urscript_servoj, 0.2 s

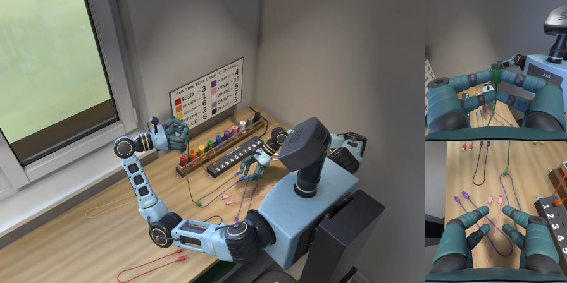R joints 23 62 -35 127 88 -59 55, 394 -103 115, 13 70 -71, 98 -18 0, 21, tips 18 -19 131, 19 18 131, -19 19 131, -19 -19 131. L joints 61 26 -7 83 133 -99 53, 435 141 494, -34 -94 0, -94 34 0, 10, tips 19 13 108, 19 -13 108, -19 -6 109, -19 6 109. Torso joints 678. Base. Camera -286 624 1294, 56 -44 -70, -64 -77 -2
servoj([0.3954, 1.0797, -0.6193, 2.2211, 1.5361, -1.0360, 0.9528]) # right
rq_move(207) # right
set_thumb([0.018, -0.019, 0.131]) # right
set_index([0.019, 0.018, 0.131]) # right
set_middle([-0.019, 0.019, 0.131]) # right
set_ring([-0.019, -0.019, 0.131]) # right
servoj([1.0670, 0.4599, -0.1281, 1.4530, 2.3207, -1.7243, 0.9180]) # left
rq_move(232) # left
set_thumb([0.019, 0.013, 0.108]) # left
set_index([0.019, -0.013, 0.108]) # left
set_middle([-0.019, -0.006, 0.109]) # left
set_ring([-0.019, 0.006, 0.109]) # left
set_torso([0.678])
set_base([0.000, 0.000, 0.0000])

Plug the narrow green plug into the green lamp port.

servoj([0.4055, 1.0547, -0.6368, 2.2138, 1.5104, -1.0408, 0.9660]) # right
set_middle([-0.019, 0.018, 0.131]) # right
set_ring([-0.019, -0.018, 0.132]) # right
servoj([1.0677, 0.5063, -0.0925, 1.3638, 2.3527, -1.8260, 0.8798]) # left
rq_move(255) # left
set_thumb([0.019, 0.012, 0.108]) # left
set_index([0.019, -0.010, 0.106]) # left
set_middle([-0.019, -0.002, 0.106]) # left
set_ring([-0.019, 0.002, 0.106]) # left
set_base([0.000, 0.000, 0.0002])
